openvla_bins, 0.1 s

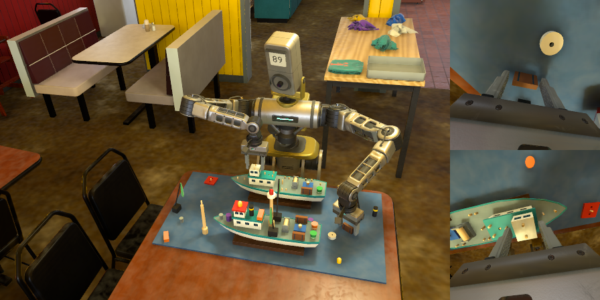R 133 72 1789, 6 85 53, -96 -10 26, 56. L 495 311 1634, 20 75 63, -64 -38 67, 64. Base. Camera 1212, -6 -84 -55

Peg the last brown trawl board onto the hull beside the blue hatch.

128 128 128 128 128 128 129 128 128 128 128 128 128 56 128 128 128
